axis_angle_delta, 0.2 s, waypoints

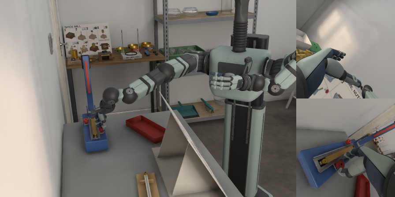R 604 -420 87, -1 -1 -100, -41 -91 1, 28, tips 13 20 104, 20 60 105, 5 61 105, -8 34 55. L 486 49 356, 37 -91 17, -92 -39 -10, 81, tips 13 10 103, 18 -89 104, 3 -89 105, -11 -90 102. Base. Camera 1606 509 755, -77 -52 -37, -54 84 -4

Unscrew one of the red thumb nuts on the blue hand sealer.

right position: 0.0 0.0 -0.7; gripper: 3.1; thumb: 0.0 -0.3 0.1; index: 0.0 0.1 0.0; middle: 0.0 0.1 0.0; ring: -0.1 0.0 0.1
left position: 0.0 0.0 0.0
base: 0.0 0.0 0.0
